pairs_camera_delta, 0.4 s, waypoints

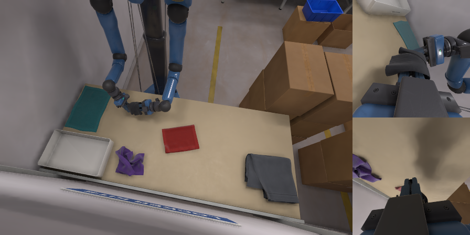R -332 -55 1186, 39 63 67, 22 -77 60, 8. L -279 -67 1150, -93 2 36, -17 -91 -39, 14. Base. Camera 1186, 0 -42 -91

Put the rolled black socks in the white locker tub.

R: position x=+0 y=+0 z=+0 rotation rx=+0.0 ry=+0.0 rz=+0.0 grip=-2 | L: position x=+10 y=-1 z=-4 rotation rx=+3.7 ry=-0.3 rz=-1.2 grip=+1 | base forward=+0 left=+0 turn_left=+0.0
